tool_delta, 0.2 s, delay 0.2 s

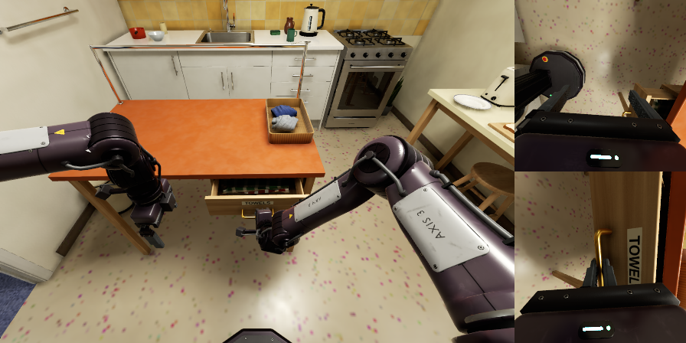R 2 682 416, -21 62 76, -2 -78 63, 10. L -246 488 278, 0 100 0, 0 0 100, 110. Base. Head 0 46. Camera 1411, 0 72 69, 100 0 0

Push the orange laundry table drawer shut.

R494529535499500501490 L500500501500500500500 B500500500
